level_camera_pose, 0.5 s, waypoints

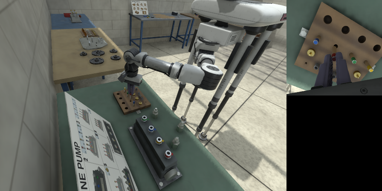R -33 498 626, 0 100 0, -94 0 34, 9. Base. Camera 596, 5 64 77, 100 -8 0
R492624407500600500406500534009 B500500500

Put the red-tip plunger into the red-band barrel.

R505603376500600500406500534000
